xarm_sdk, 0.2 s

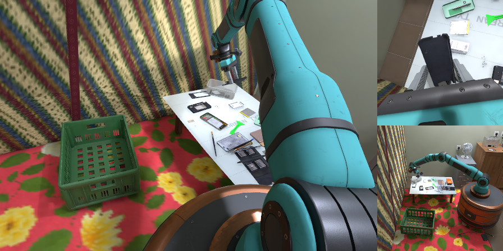R 876 -570 360, -46 -26 -85, -49 87 0, 62. Camera 41 235 903, 66 -43 -62, -48 -87 10
arm.set_servo_cartesian([876.0, -570.4, 360.0, -180.0, -32.0, -150.8])
arm.set_gripper_position(481)

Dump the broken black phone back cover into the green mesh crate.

arm.set_servo_cartesian([870.6, -529.7, 374.4, -180.0, -22.8, -150.7])
arm.set_gripper_position(406)
